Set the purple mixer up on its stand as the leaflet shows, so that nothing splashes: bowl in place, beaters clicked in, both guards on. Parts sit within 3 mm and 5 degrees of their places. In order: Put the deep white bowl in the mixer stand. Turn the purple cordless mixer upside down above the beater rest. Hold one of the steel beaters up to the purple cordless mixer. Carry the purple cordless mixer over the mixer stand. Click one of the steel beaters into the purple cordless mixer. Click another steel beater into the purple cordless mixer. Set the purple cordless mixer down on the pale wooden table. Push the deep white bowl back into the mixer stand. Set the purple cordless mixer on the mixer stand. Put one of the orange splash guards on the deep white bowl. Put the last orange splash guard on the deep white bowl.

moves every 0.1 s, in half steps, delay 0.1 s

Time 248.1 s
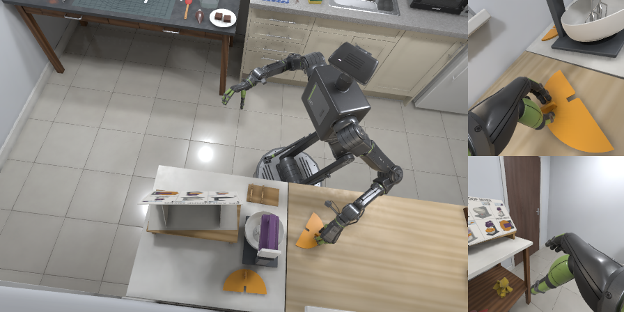C563 R526834498475568431411457490092t515493624i521600626m504600625r488601622l472600604e617829579 L635866328481597512556501583025t515473624i524434625m506433625r490460566l479461559e713817394

L503502497531500545500
L503502497531500545500e485524510
L503502497529500543500
L502502499527500540500
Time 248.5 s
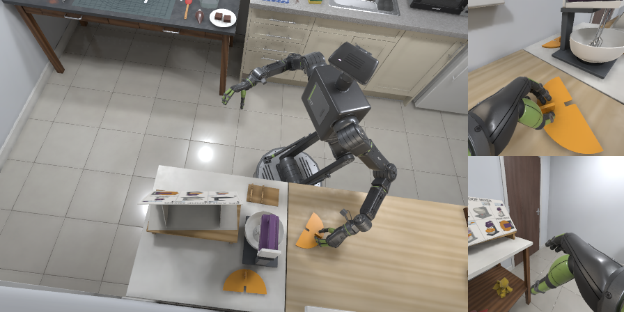C563 R526834498475568431411457490092t515493624i521600626m504600625r488601622l472600604e617829579 L636866327451581532555501584025t515473624i524434625m506433625r490460566l479461559e710823397

L499502498522502531500
L499500498514502520500
L497498500508500509500
hold
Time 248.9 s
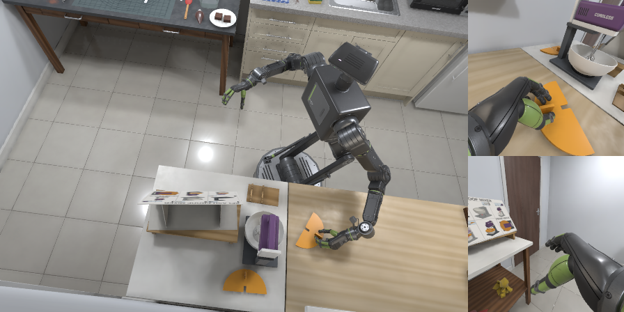C563 R526834498475568431411457490092t515493624i521600626m504600625r488601622l472600604e617829579 L636866327439568541555500583025t515473624i524434625m506433625r490460566l479461559e706827397

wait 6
L497500500
hold
hold
hold
L502500499498500501500
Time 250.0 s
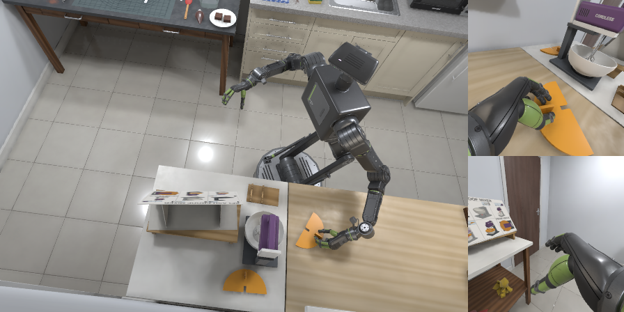C563 R526834498475568431411457490092t515493624i521600626m504600625r488601622l472600604e617829579 L635866327439568541555500583025t515473624i524434625m506433625r490460566l479461559e706828397

L505500496497500500500
L505502496497500500500
L505502496
hold
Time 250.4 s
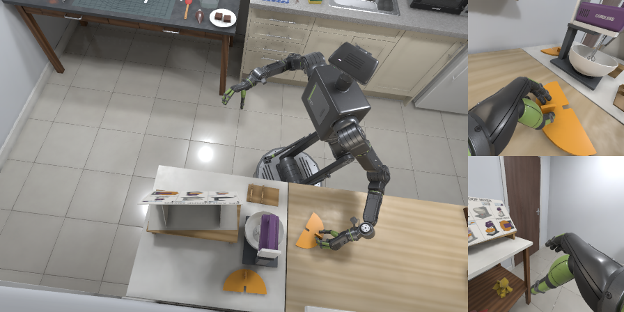C563 R526834498475568431411457490092t515493624i521600626m504600625r488601622l472600604e617829579 L637866326438568539555502583025t515473624i524434625m506433625r490460566l479461559e706828397

L499498498
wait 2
Lt500495500i500505500m500505500
hold
Li500505500m500505500
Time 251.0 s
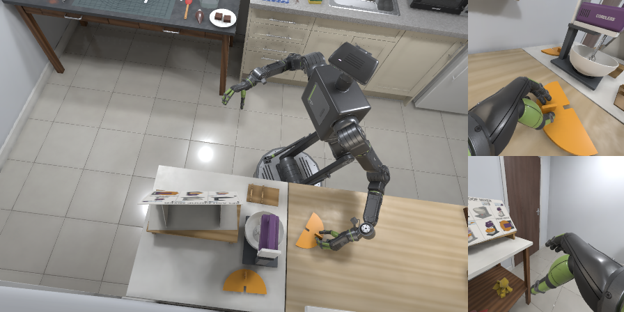C563 R526834498475568431411457490092t515493624i521600626m504600625r488601622l472600604e617829579 L637866326438568540555502583020t515471624i524436625m506436625r490460566l479461559e706828397

Lt500496500i500505500m500505500
Lt500496500i500505500m500505500
Lt500496500i500505500m500505500
Lt500496500i500506500m500505500
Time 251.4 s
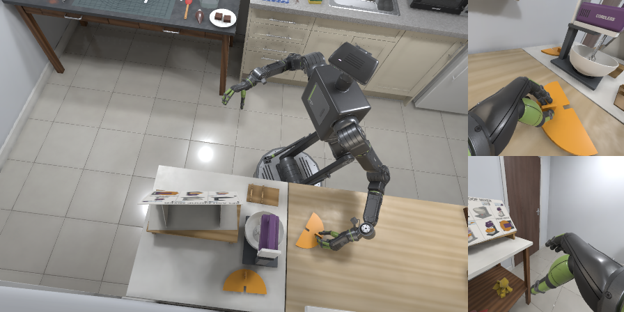C563 R526834498475568431411457490092t515493624i521600626m504600625r488601622l472600604e617829579 L637866326438568540555502583009t515466624i524442626m506442626r490460566l479461559e706828397

Lt499496500i500506500m500505500
Lt500499500i500502500m500501500
Lt500491497i499503498m500503498r500500499l500500499
Lt501483494i498506497m500506496r500500497l500500497
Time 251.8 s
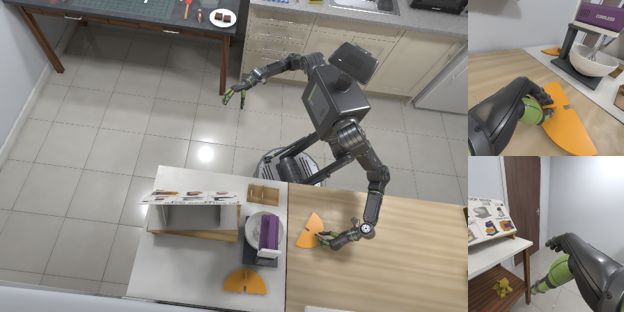C563 R526834498475568431411457490092t515493624i521600626m504600625r488601622l472600604e617829579 L637866326438568540555502583006t515466625i524445626m506445626r490460566l479461559e706828397

Lt502479492i498509496m499509495
Lt502481492r500500497
Lt502481493i498511496m499510495r500500497l501499498
Ll501499498
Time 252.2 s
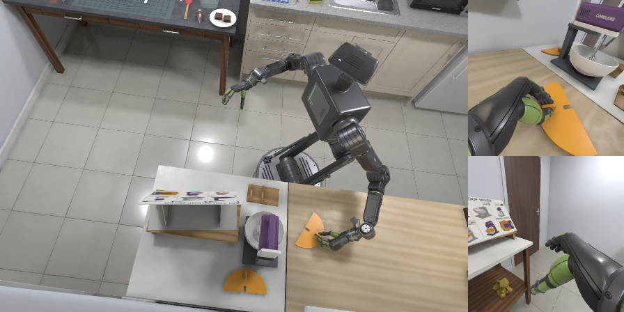C563 R526834498475568431411457490092t515493624i521600626m504600625r488601622l472600604e617829579 L637866326438568540555502583003t515463624i524445625m506445625r490460562l479460556e706828397

Lr500500497l501499498
Li497510496r500500497l500500498
hold
L498492501t503480492r500499497l500500498
L497484500
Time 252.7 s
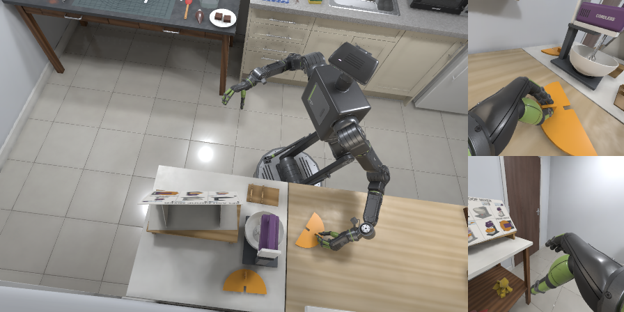C563 R526834498475568431411457490092t515493624i521600626m504600625r488601622l472600604e617829579 L637866326438568540555502583003t515463624i524446626m506445625r490460559l479460553e706828397

L494470500500498500500
L486456499500494500500r500499499l500499499
L473442499500488500500
L462432499500482500500
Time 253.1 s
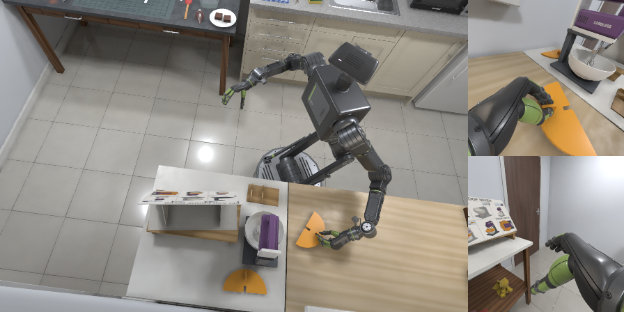C563 R526834498475568431411457490092t515493624i521600626m504600625r488601622l472600604e617829579 L634859326437568538553501585003t515463624i524446626m506445625r490459557l479459552e708825397

L452426499500478500500r499499499
L445426497500476500500
L438434498500474500500e494502490
L433444499500470500500e474526491
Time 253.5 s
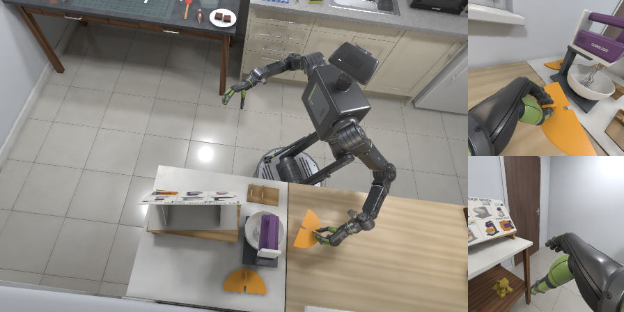C563 R526834498475568431411457490092t515493624i521600626m504600625r488601622l472600604e617829579 L624844326432568527539502592003t515463624i524446626m506445625r490458556l478458551e710822395

L426458500501468502500e461538486
L423472500501470502500e447546482
L425488499500474500500e439548481
L431498499500480500500
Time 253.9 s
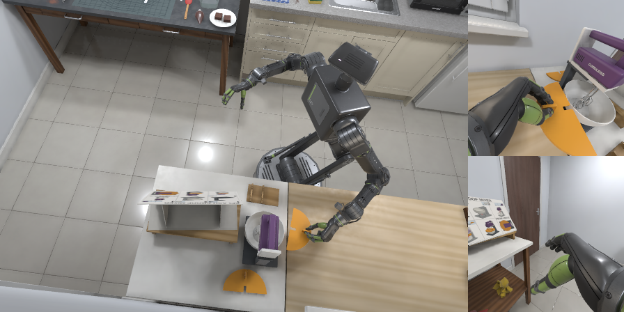C563 R526834498475568431411457490092t515493624i521600626m504600625r488601622l472600604e617829579 L608837325427568512518502598003t515463624i524446626m506445625r490458556l478458551e700831392

L443506501500488500500
L456510504
L471510504
L483508502
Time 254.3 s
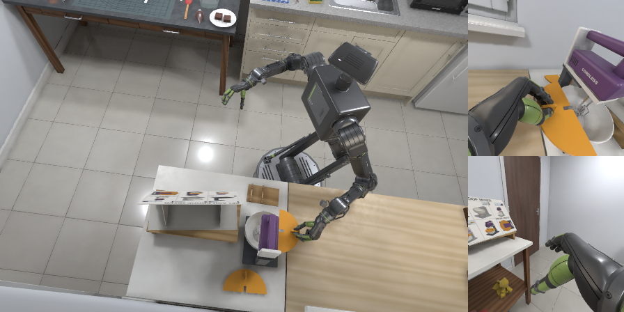C563 R525834498475568431410457490092t515493624i521600626m504600625r488601622l472600604e617829579 L597838325426567506510502599003t515463624i524446626m506445625r490458556l478458551e691837390

L493504501
hold
hold
hold
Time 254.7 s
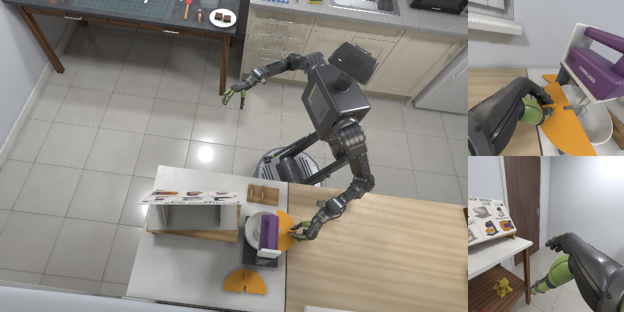C563 R525834498475568431410457490092t515493624i521600626m504600625r488601622l472600604e617829579 L596839325427568506510502599003t515463624i524446626m506445625r490458556l478458551e690837390

hold
hold
L491500502500496503500
L481502503498494504500
L473502505498496504500
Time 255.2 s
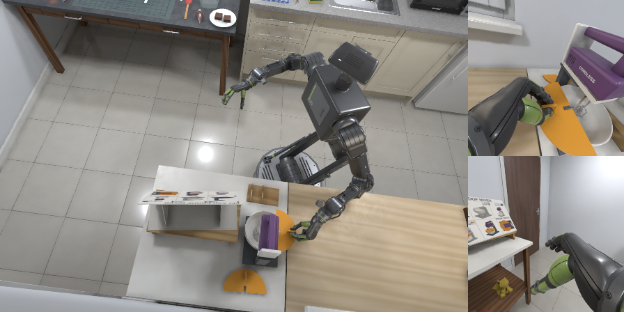C563 R526834498475568431411457490092t515493624i521600626m504600625r488601622l472600604e617829579 L594840325425566504508503600003t515463624i524446626m506445625r490458556l478458551e688839391

L466502506498496504500
L463502506
L464502504
L471500504
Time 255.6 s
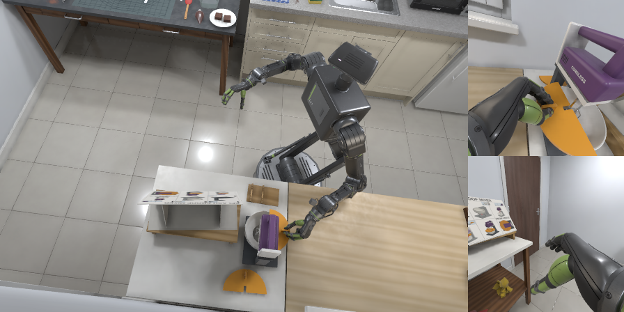C563 R525834498475568431410457490092t515493624i521600626m504600625r488601622l472600604e617829579 L587841326424565502506503600003t515463624i524446626m506445625r490458556l478458551e681843391

L480500501
hold
L498498501
hold
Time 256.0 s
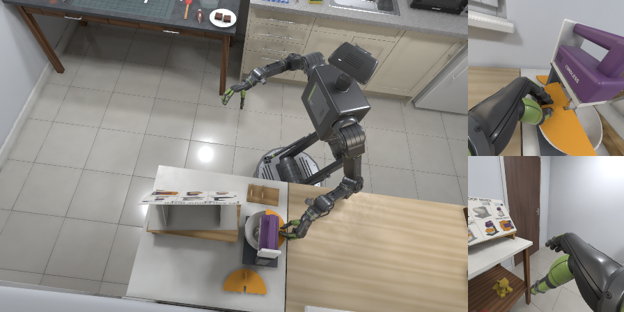C563 R525834498475568431410457490092t515493624i521600626m504600625r488601622l472600604e617829579 L584841326424565502506503600003t515463624i524446626m506445625r490458556l478458551e679843391

hold
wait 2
L500500500501500502500
L502502499
L503504500
